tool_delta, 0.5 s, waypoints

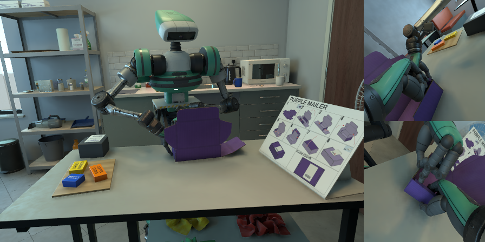R -61 440 1069, 6 100 2, 98 -6 20, 11, tips 16 38 123, 22 65 125, 4 64 125, -12 61 121, -27 63 109. L -55 381 1123, -27 90 -35, 54 44 72, 0, tips 21 -44 80, 17 -49 125, 6 -44 75, -10 -40 66, -22 -39 60. Base. Camera 456, -1 25 97, 100 5 0

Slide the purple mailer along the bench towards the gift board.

R499498501500500500498t500501500i500497500m500500500r500500500l500500500 L497509517496500500500t501500500i499496500m500500500r500500500l500500500 B500500500
